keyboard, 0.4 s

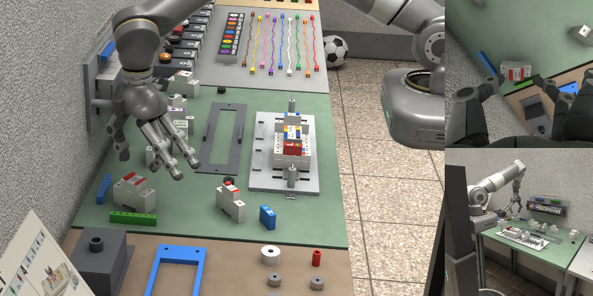R -152 718 1349, 1 100 0, 83 -1 -56, 58, tips 0 -42 176, 30 124 157, 0 39 178, -30 124 157. Camera 837, 2 45 89, 100 -4 0

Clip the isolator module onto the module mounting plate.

> a9 f13 s4 q1
